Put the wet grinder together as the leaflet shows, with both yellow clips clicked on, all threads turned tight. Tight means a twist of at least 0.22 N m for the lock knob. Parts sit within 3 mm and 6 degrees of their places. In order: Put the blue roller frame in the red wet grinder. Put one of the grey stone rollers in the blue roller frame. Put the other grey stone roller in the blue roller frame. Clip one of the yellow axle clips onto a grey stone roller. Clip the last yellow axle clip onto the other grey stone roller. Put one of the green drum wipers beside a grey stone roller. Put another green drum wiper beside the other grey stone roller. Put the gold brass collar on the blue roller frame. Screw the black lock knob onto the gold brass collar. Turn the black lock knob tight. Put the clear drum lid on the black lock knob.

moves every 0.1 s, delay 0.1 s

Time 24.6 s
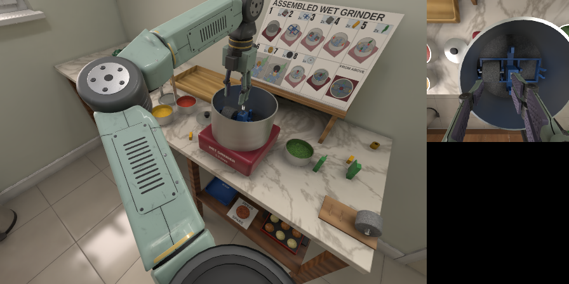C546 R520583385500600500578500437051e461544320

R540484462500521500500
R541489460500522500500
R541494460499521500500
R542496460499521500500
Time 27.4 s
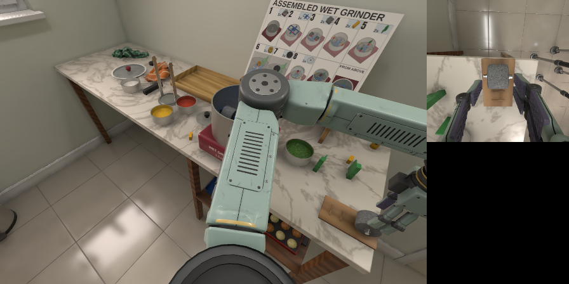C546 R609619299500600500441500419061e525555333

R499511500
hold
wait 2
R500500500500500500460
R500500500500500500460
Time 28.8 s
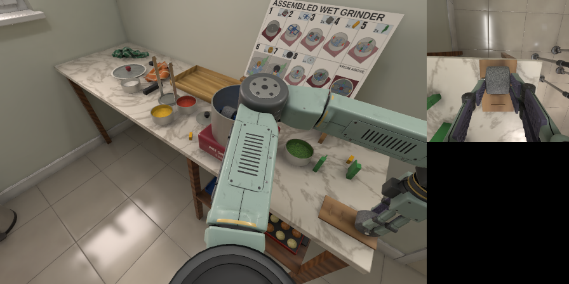C546 R609623299500600500441500420045e525557334

R493469508500503500500
R482457517500507500500
R473454527500514500500
R466455535500521500500
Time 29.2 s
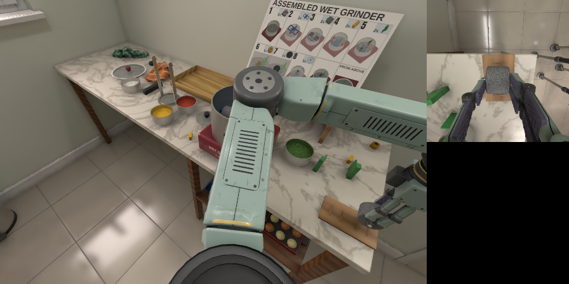C546 R605613303500600500437500422045e520553334

R463460538500525500500e458499503
R460462540500526500500
R459464541500526501500
R459464542500527501500e461493495
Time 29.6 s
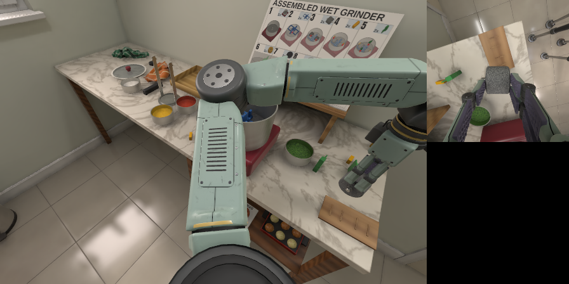C546 R591596317501600500415500447045e503551335

R460465540500526501500e462486491
R458465542501526500500e464487490
R458466541501526500500e467484487
R459467542500525500500e472488488
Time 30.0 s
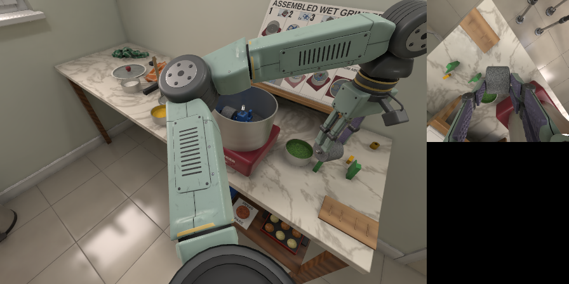C546 R574581334500600500402500481045e487548332

R459468542500525501500e476485486
R460473540500525500500e480487488
R460478539501525500500e482492490
R462484538501525500500e485493491
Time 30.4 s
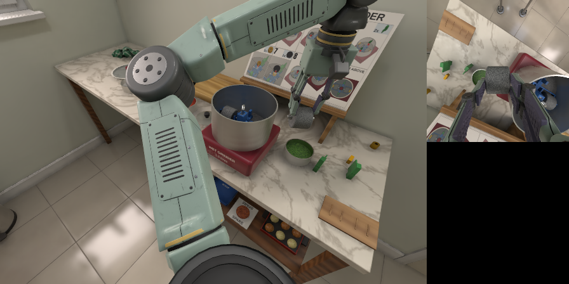C546 R557569352500600499402500517045e477542327

R463494537501527501500e486499494
R465505536500528501500e487508498
R471520529500523500500
R480533520500513500500
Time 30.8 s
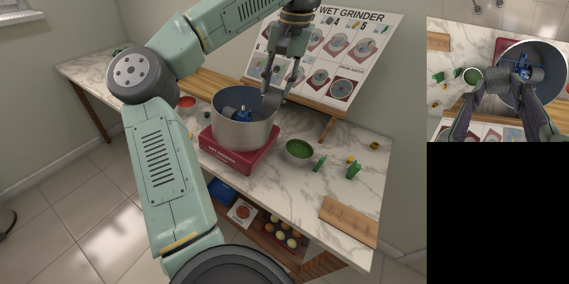C546 R541566367500600500415500553045e471542325

R490538511e485511497
R496537506e488505496
R500529502e492506498
R501523500
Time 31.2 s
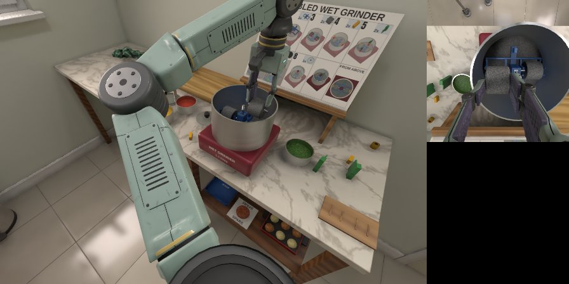C546 R536580373500600500422500562045e465548324

R501516500
R501507499
hold
hold
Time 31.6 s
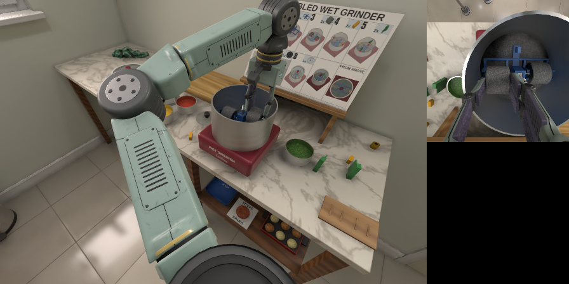C546 R536588373500600500422500562045e464551324

hold
R501507498
R503515497
R502519498
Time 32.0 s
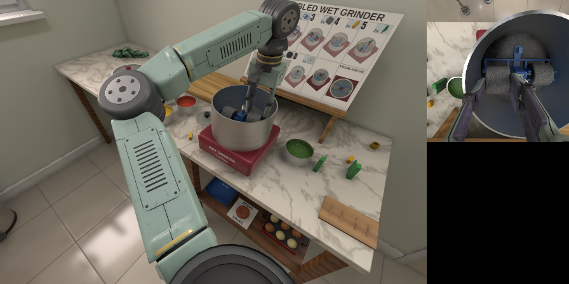C546 R536590372500600500421500562045e464551325

R501517499
R500516500
R500514500
R500507500
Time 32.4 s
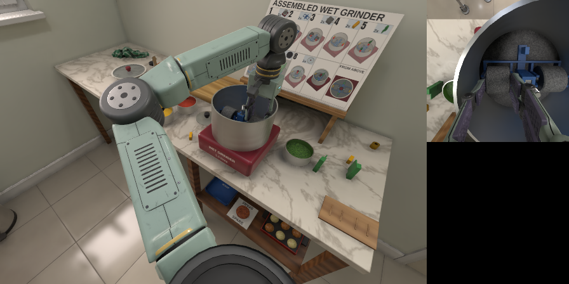C546 R537597372500600500422500562045e462555325

hold
R500499500
hold
R500500500500500500510
R500500500500500500506
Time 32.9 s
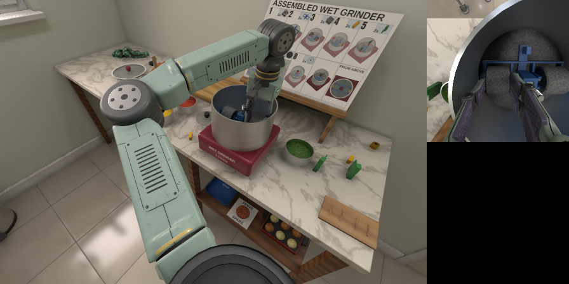C546 R537599372500600500421500562045e462556325

hold
hold
R500499500
R499491501
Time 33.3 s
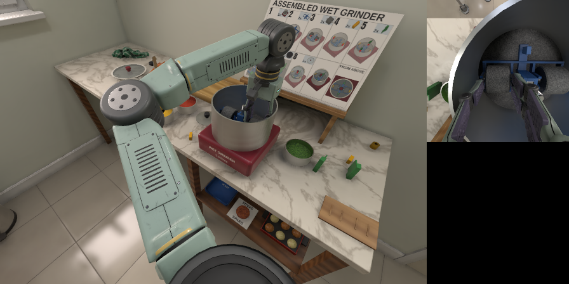C546 R537599372500600500422500562051e462556325

R498482502
R499475503
R501472503
R504471504
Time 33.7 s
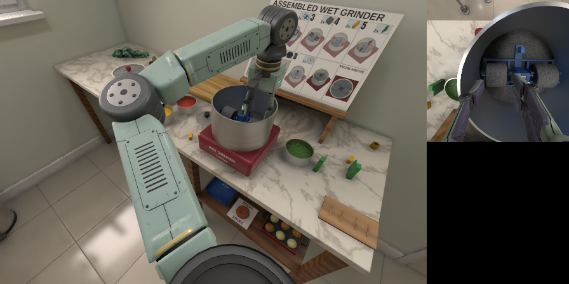C546 R536591373500600500421500562051e463553325

R509469503501499500500
R520470501500493500500
R531474499500486501500
R545485496499478501500
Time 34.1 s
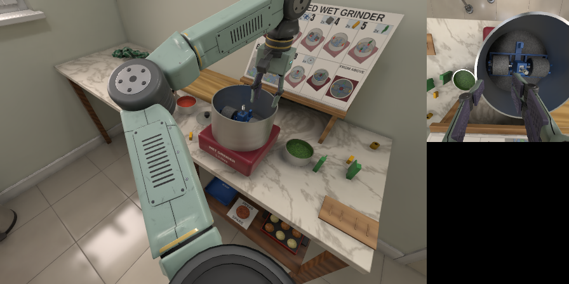C546 R542579374500600500418500557051e469547326

R553497493499474500500
R555507492500473500500
R554514491500474500500
R553522491500475500500
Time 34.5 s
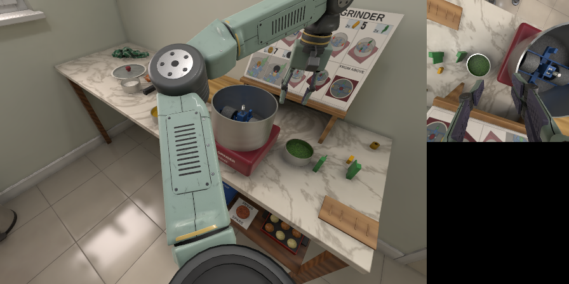C546 R563578371499600499403500524051e486542329

R557529491500475500500
R558533492499475500500
R558535492499474499500
R557536492500474499500
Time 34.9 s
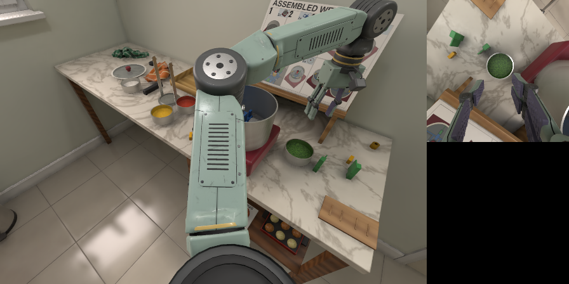C546 R587590368499600497401499488051e504545333

R554536493500475499500
R555537493500476499500
R554537493500476499500
R551534494500477499500
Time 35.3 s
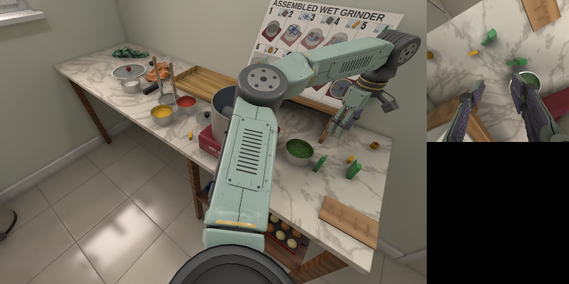C546 R609605364501600496411499454051e523552333

R546531495500479499500
R536524496501485499500
R523516498501492499500
R511508499501496499500
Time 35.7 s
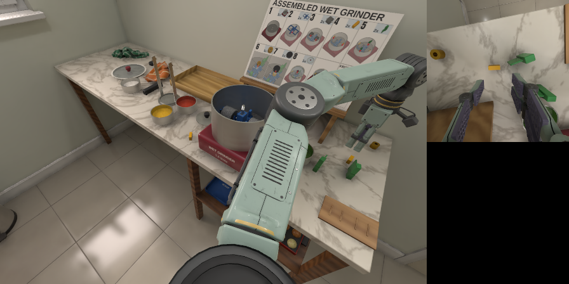C546 R625615362502600496425499434051e541559329

hold
hold
hold
R501508501500500500489
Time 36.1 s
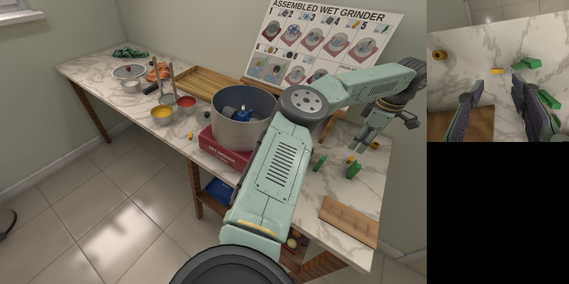C546 R628617362503600497427500431051e544561328

R501517501
R500523500
R499522500
R500521500
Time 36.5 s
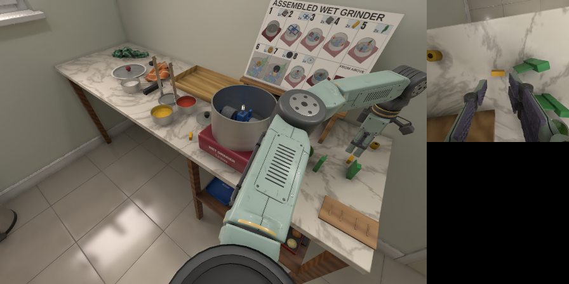C546 R628624362503600497427500431040e544563329

R500520501
R500518500
R500514500
R500508500
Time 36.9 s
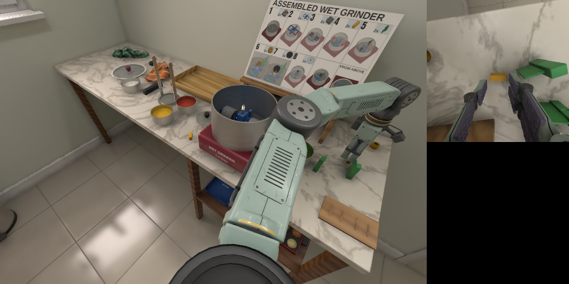C546 R628632362503600497427500431040e543567329

hold
hold
hold
R500500500500500499460
hold
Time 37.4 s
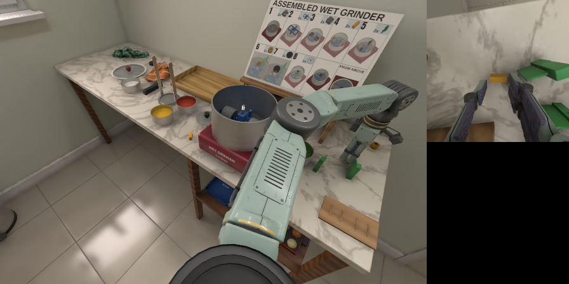C546 R628633362503600497427500431040e543568330

hold
hold
hold
hold
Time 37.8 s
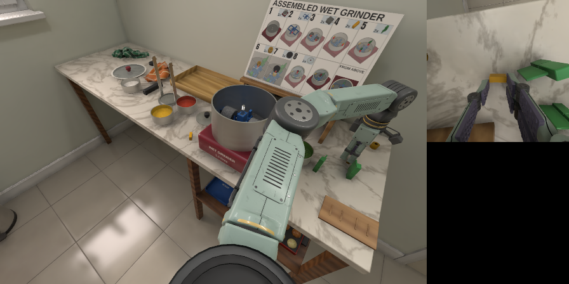C546 R628633362504600497427501431031e542568330

hold
hold
R499495500
R498486500
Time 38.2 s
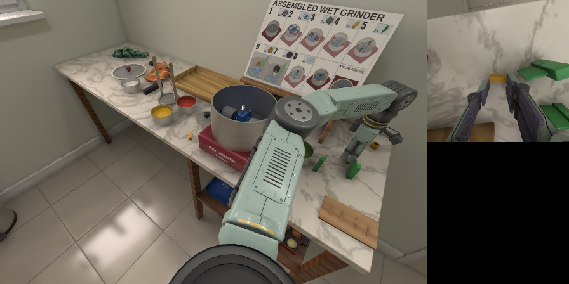C546 R628633362504600497427500431031e543568330

R495477501
R491473501
R482470502500499501500e483479503
R472466502
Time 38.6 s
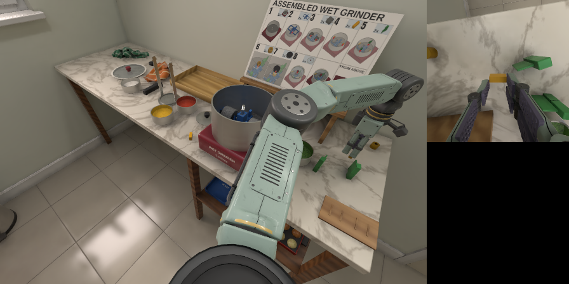C546 R626624362504600497427501431031e540564330

R463462502499499500500
R458462502499498500500
R455464503
R450463505499498501500
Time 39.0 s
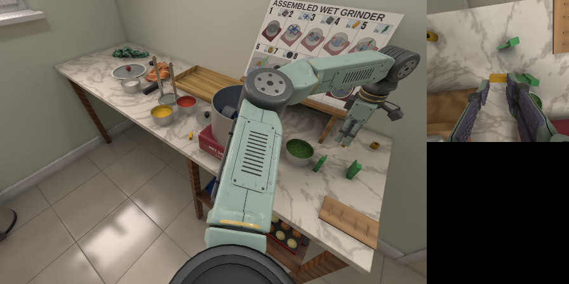C546 R611609363504600498429501430031e526554333

R445462506499497500500
R441460508499497500500
R440460508499497501500
R440461508499497501500
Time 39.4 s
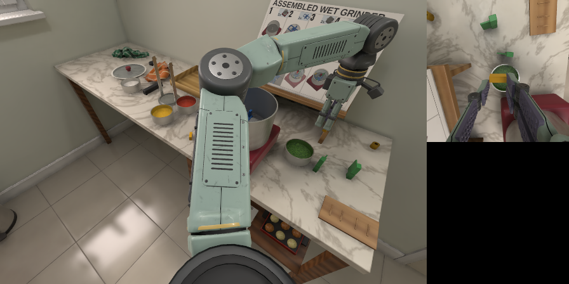C546 R588593366504600497432501427031e505545333

R440463509
R442466509500498500500
R445471508499497501500
R445476508499497501500
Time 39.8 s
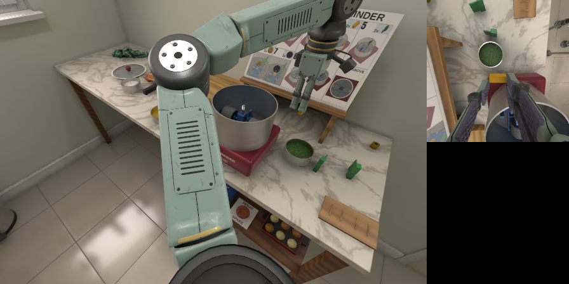C546 R564578369504600498434501425031e487538328

R448487507500497500500e466493485
R454503504500497500500
R465518501
R479530498
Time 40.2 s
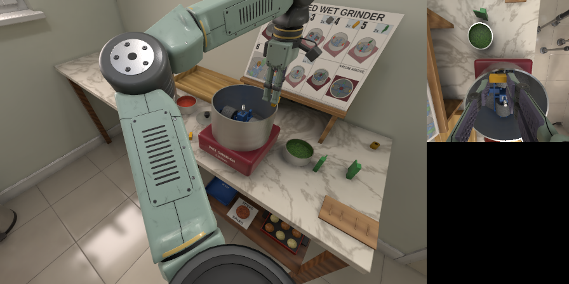C546 R544575372504600498438501422031e472536322

R489534496
R495530496
R498519497
R500509498
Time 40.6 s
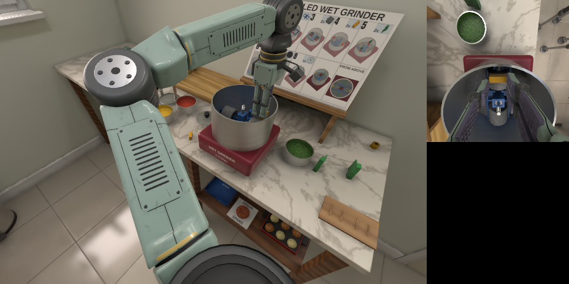C546 R539588370504600497438500422031e464541321

hold
hold
R503507498
R506515497
R505517497
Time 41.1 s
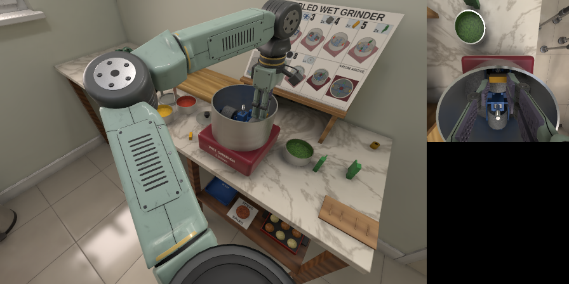C546 R540590370504600497438500422031e464542321

R502514498
R500511499500500499500
R500511500
R500510500
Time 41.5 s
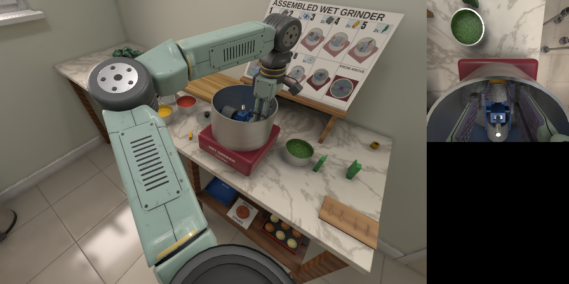C546 R541596369504600497438500422031e463545322

R500510500
R500513500
R500516500
R500517501
